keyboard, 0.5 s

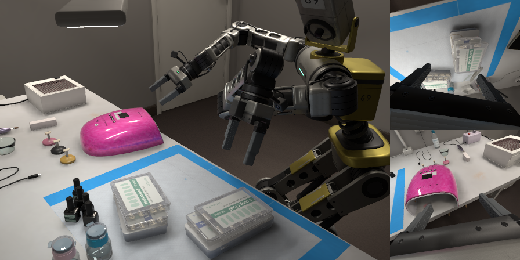R -135 468 1246, -80 53 -28, -38 -9 92, 110. L 97 411 725, -30 91 -30, 31 -20 -93, 110. Camera 576, 0 44 90, 100 0 0

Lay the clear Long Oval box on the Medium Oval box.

L> d37 f22 s42 i7 q12 j9
